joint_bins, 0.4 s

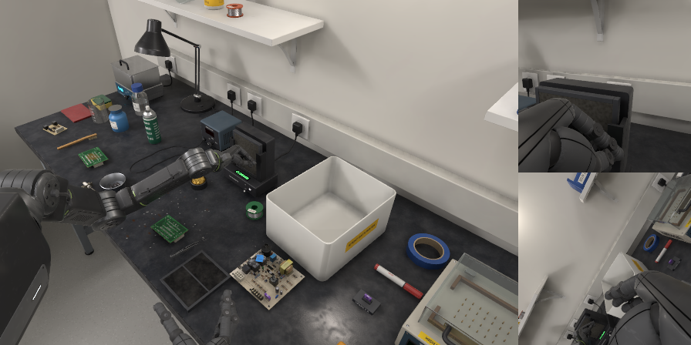R joints 39 38 -21 120 -80 53 -97, 449 -42 384, -35 93 13, 88 37 -31, 81, tips 13 -10 103, 18 89 104, 3 90 105, -11 90 102, -24 88 86. L joints 0 36 26 103 1 -56 84, 507 593 148, 75 9 -66, -9 -97 -24, 0, tips 14 -42 102, 21 -39 105, 4 -37 103, -8 -34 52, -18 -34 47. Torso joints 789. Camera 550 -330 858, -2 78 -63, 100 1 -1

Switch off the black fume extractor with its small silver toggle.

128 128 128 128 128 128 128 255 128 128 128 128 128 128 128 128 128 128 128 128 128 128 128 117 136 127 126 138 130 133 0 126 134 130 129 125 129 128 126 130 128 127 126 127 128 127 128
